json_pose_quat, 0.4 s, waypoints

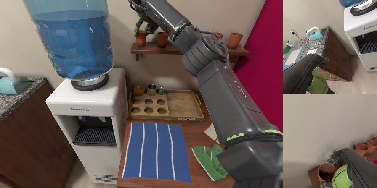R 707 -367 391, 52 10 -85, 19 -98 0, 47, tips 15 13 124, 24 76 125, 6 74 125, -9 41 57, -21 40 52. L 427 284 255, 0 0 -100, -100 0 0, 96, tips 15 12 123, 21 -106 124, 4 -106 125, -13 -107 122, -28 -104 102. Base. Head -28 38. Camera 100 -40 553, 69 -37 -62, -47 -88 0
{"right": {"position": [0.707, -0.367, 0.391], "rotation": [0.026, -0.956, -0.092, -0.276], "gripper": 0.047, "thumb": [0.015, 0.013, 0.124], "index": [0.024, 0.076, 0.125], "middle": [0.006, 0.074, 0.125], "ring": [-0.009, 0.041, 0.057], "little": [-0.021, 0.040, 0.052]}, "left": {"position": [0.427, 0.284, 0.255], "rotation": [0.001, 0.707, -0.707, 0.000], "gripper": 0.096, "thumb": [0.015, 0.012, 0.123], "index": [0.021, -0.106, 0.124], "middle": [0.004, -0.106, 0.125], "ring": [-0.013, -0.107, 0.122], "little": [-0.028, -0.104, 0.102]}, "base": [0.000, 0.000, 0.000], "head": [-0.488, 0.665]}

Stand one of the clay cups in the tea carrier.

{"right": {"position": [0.660, -0.340, 0.395], "rotation": [0.045, -0.947, -0.163, -0.274], "gripper": 0.032, "thumb": [0.016, 0.031, 0.122], "index": [0.023, 0.066, 0.124], "middle": [0.006, 0.065, 0.123], "ring": [-0.010, 0.043, 0.056], "little": [-0.022, 0.042, 0.050]}, "head": [-0.488, 0.666]}
